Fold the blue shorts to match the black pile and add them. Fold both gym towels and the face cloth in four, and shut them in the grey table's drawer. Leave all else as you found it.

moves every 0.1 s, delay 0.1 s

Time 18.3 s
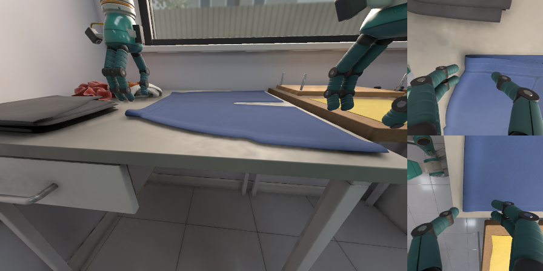C526 R561513299500600500507500600059t500461646i512537647m488537647e629441271 L460512340500600500514500599060t500539646i512462646m488462646e407440287 E491526

R502505499500503500500 L503505501
hold
R500500500
hold
hold
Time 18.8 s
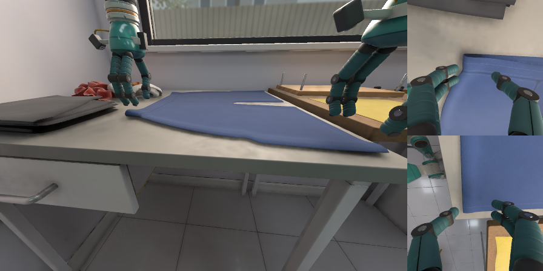C526 R561514299500600500511500599059t500461646i512537647m488537647e630442270 L460514340500600500511500599060t500539646i512462646m488462646e408441288 E491526

hold
R500501500 L500501500
R500502499 L500503499
R500504498e500508502 L500504499
R499505498500500499500e503515504 L499504499
R500506498e503519504 L499505499
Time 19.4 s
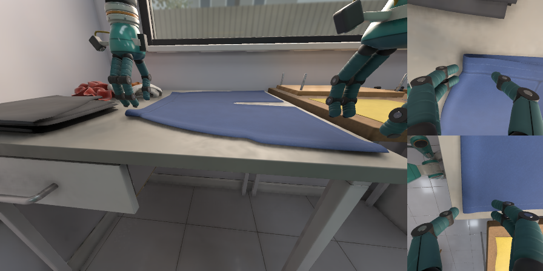C526 R561515298500600500511500599059t500461646i512537647m488537647e630443271 L460515340500600500511500599060t500539646i512462646m488462646e408442288 E491526

R500504498e504517501 L500505499
R500504497e504516500 L500505499
R500505498e503517501 L500505499
R499506499e503517502 L500506499
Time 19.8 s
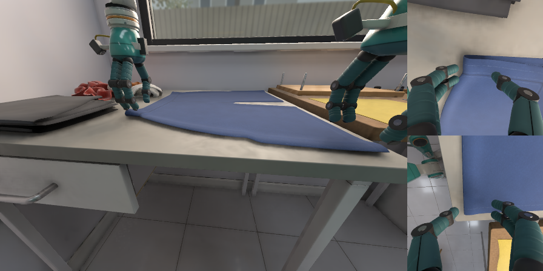C526 R561517297500600500511500599059t500461646i512537647m488537647e631450272 L460517340500600500511500599060t500539646i512462646m488462646e408443288 E491526

R500506499e503518501 L500506499
R500505498e502519501 L500505499
R501506499e502513500 L499506499499500500500
R500506500e502507500 L500505500
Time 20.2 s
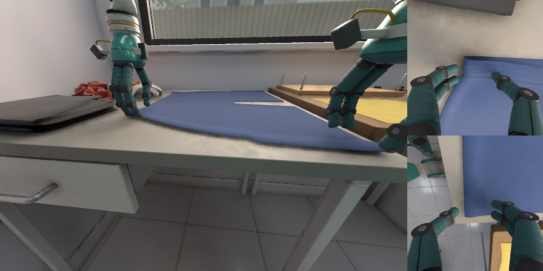C526 R561519297500600500511500599059t500461646i512537647m488537647e632458272 L460520339500600500511500599060t500539646i512462646m488462646e407444289 E491526

R500506500e500507501 L500506500
R500505500e501507501 L500506500
R500506499e500508500 L500507499
R500506500e499507501 L500505500
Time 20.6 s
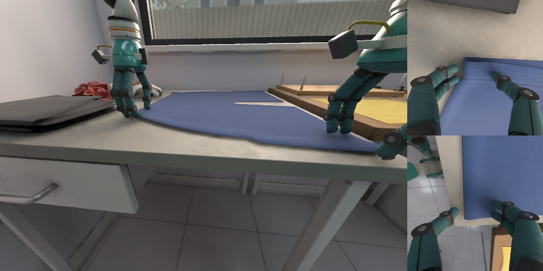C526 R561522297500600500511500599059t500461646i512537647m488537647e632461272 L460522339500600499511501599060t500539646i512462646m488462646e408445289 E491526

R500499501e500499500 L500500500e501501502
R500497500m500501500
Ri500501500
hold
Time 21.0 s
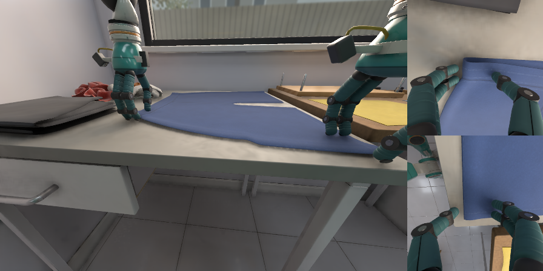C526 R561523297500600500511500599059t500461646i512538647m488538647e632462272 L460523339500600500511500599060t500539645i512462646m488462646e407446289 E491526

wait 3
R500501500 L500502500
R500502500
R500503500 L500502500
R500503500 L500503500
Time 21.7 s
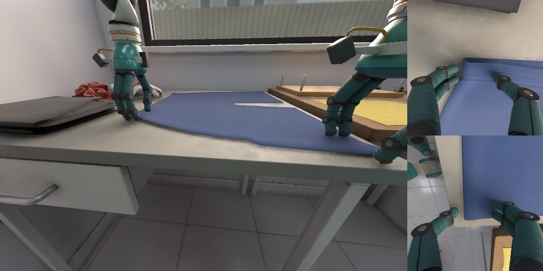C526 R561523296500600500511500599060t500461646i512538647m488538646e632463272 L460523339500600500511500599060t500539645i512462646m488462646e407446289 E491526

R500503500
R500504500
R500503500 L500504500
hold
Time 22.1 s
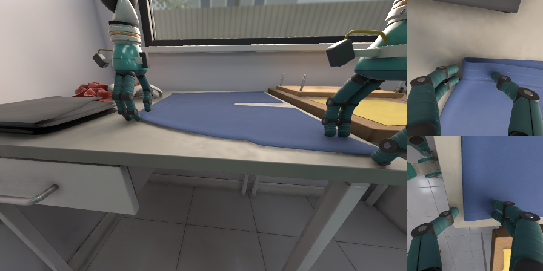C526 R561524297500600501511499599060t500461646i512538646m488538646e632463273 L460523339500600500511500599060t500539645i512462646m488462646e407446289 E491526

Rm500500501
L500503499499500500500
Ri500500501 Lt500501501
Lt500501501
hold
Rt500505500i500495500m500495500 L500504500t500495500i500505500m500505500
R500503501 L500504501
